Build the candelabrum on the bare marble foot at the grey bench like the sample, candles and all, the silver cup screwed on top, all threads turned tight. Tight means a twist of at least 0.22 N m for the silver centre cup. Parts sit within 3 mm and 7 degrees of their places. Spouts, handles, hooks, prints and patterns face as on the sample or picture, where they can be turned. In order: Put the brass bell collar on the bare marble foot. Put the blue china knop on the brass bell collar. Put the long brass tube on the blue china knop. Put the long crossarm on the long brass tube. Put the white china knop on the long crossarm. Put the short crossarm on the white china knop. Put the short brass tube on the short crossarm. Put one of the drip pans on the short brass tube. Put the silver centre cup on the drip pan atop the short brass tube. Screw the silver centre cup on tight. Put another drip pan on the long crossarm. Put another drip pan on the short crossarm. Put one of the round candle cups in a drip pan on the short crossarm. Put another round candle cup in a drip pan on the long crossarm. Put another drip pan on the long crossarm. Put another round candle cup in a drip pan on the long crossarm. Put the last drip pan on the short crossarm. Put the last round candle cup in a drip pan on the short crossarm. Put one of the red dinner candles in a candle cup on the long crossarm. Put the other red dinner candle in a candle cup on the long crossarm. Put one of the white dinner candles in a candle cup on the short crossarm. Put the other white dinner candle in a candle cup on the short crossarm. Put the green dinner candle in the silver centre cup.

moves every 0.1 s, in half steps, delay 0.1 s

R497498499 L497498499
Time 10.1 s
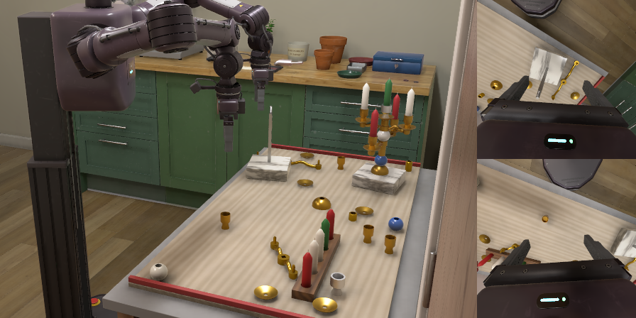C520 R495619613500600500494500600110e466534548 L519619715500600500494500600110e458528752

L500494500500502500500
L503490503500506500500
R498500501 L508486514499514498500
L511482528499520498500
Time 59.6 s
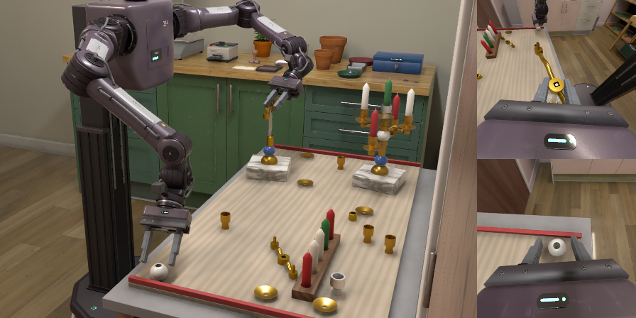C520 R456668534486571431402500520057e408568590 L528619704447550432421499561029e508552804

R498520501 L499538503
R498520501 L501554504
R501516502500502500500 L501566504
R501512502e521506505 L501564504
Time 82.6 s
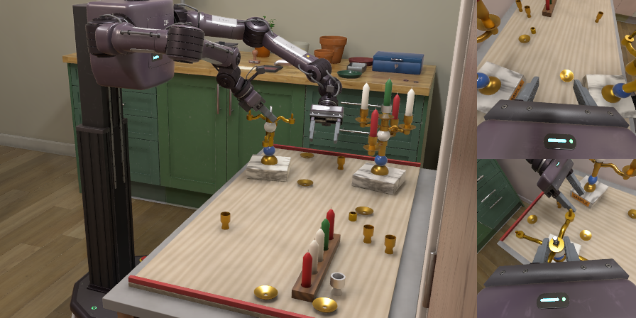C520 R531628706568571519527500404029e465553623 L573644697482566427403500523070e516565779

hold
hold
hold
hold
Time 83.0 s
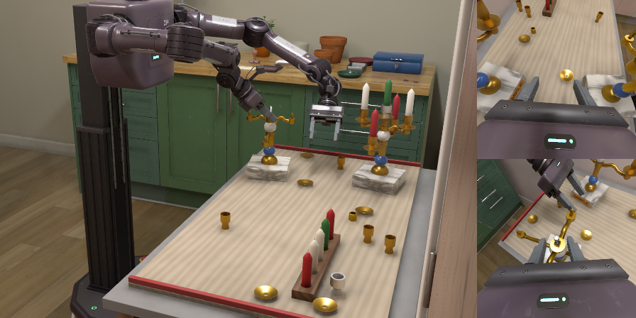C520 R531628707568571519527500404042e465553623 L573644697482566427403500523070e516565779

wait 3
R488492496
R477484492
R463476488
R454472481
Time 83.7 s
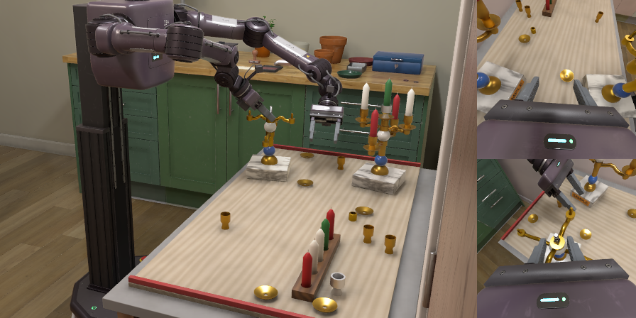C520 R528626706568571519528500404042e463551621 L573645697482566427403500523070e516565779

R453476462
R459488439500498500500
R468504418502496499500
R478514404502496499500e409500420
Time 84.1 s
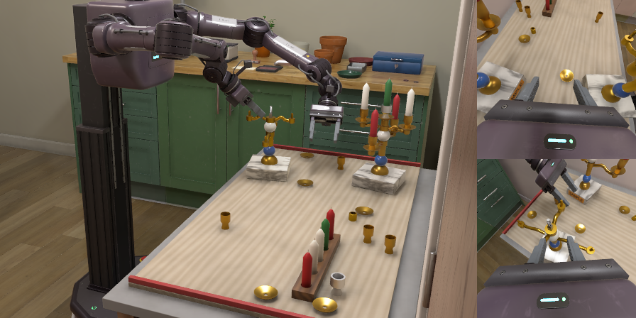C520 R519623693568570520529500404042e452550608 L573644697482566427403500523070e516565779

R487520396500496500500e403506428
R499524397e405516443
R512530403500498500500e422518459
R527536408e448516475
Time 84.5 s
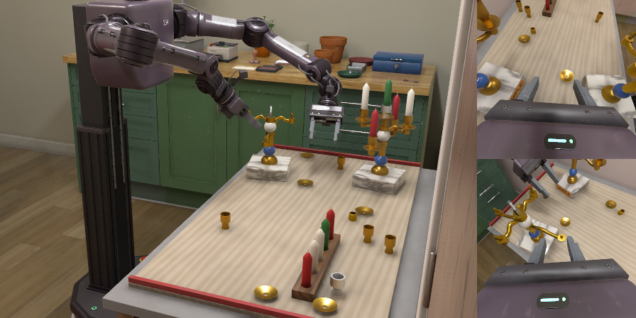C520 R518627673568570522531500405042e431552595 L573644697482566427403500523070e516565778

R536548415500498500500e472518487
R539556425e492522495
R534556439e505522502
R523556455e513522506
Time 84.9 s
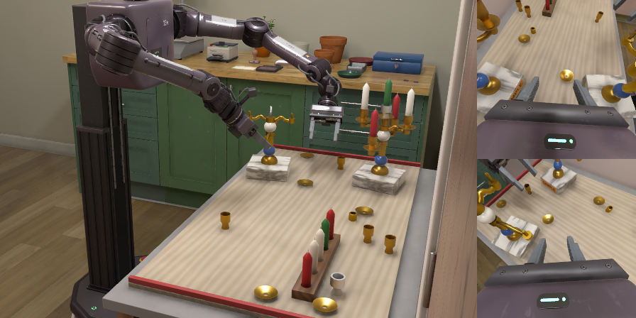C520 R527640654567570523532500405042e428556593 L573644697482566427403500523070e516565778

R511542474
R504528488
hold
R498502501
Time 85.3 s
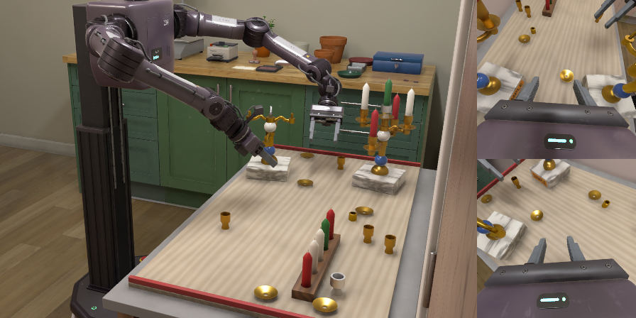C520 R528647650567570523532500405042e429559594 L573644697482566427403500523070e516565779

hold
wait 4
R499498503
hold
hold
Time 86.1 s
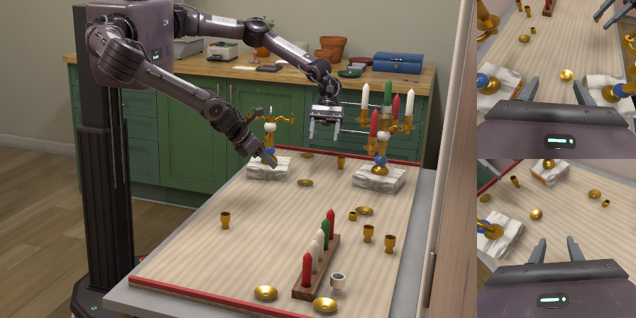C520 R529647650567570523532500405042e429559594 L573644697482566427403500523070e516565779

hold
B501497503
B505490512
B510479525
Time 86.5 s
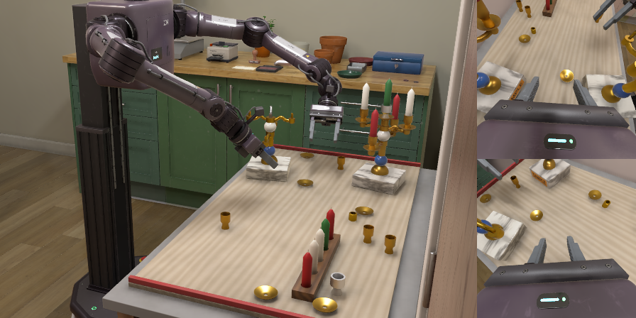C520 R530647651567570524534500406042e431559593 L574644699484566426402500521070e515565778

B516469537
B521460547
B525453555
B528448562
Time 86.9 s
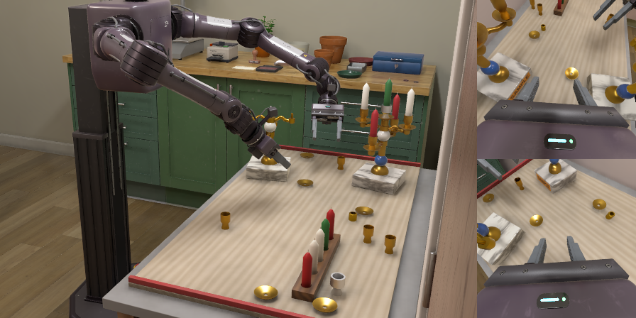C520 R541647649563570533546500411042e452559579 L578644702494566425400500508070e509565774

B530445566
B531445567
B530446565
B528450561
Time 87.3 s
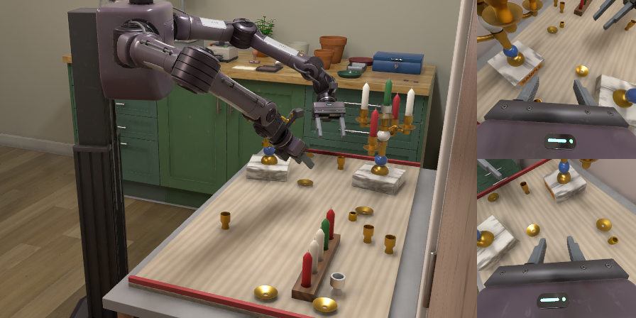C520 R559647651555570545563500422042e485559564 L584644710509566425401500488070e502565767

B525455555
B520462546
B515471535
B510481523
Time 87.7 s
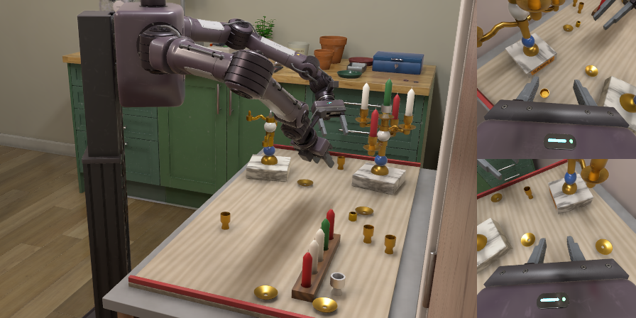C520 R571647654548570552573500432042e510559558 L587645717520566428404500474070e497565761

B504491510
hold
hold
hold
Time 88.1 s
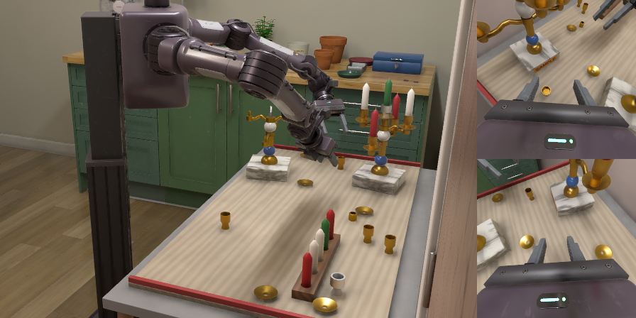C520 R572647655547570553575500433042e513559557 L587644718521566428404500472070e497565761

hold
hold
hold
hold
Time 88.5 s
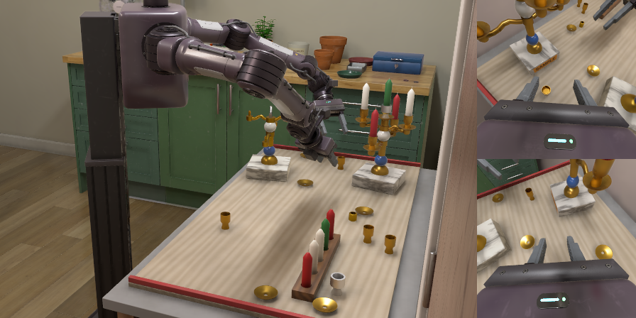C520 R572647655547570553575500433042e513559557 L587645718521566428404500472070e497565760

hold
R492496490
R491498476
R501504452
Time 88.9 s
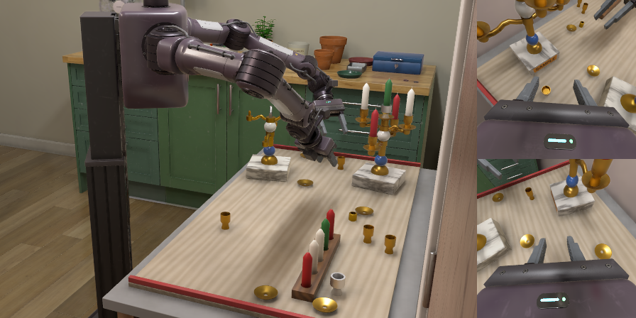C520 R571647651547570553575500433042e512559555 L587644718521566428404500472070e497565760

R514510430
R529518416
R541528411
R545540412
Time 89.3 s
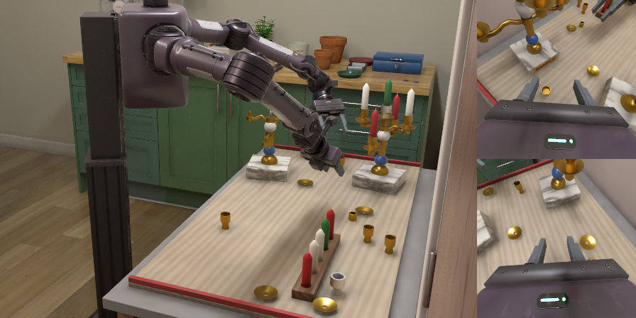C520 R577651635547570553575500433042e505560548 L587644718521566428404500472070e497565760

R541548418e501512502
R533552431
R527550447
R515540466e509528512
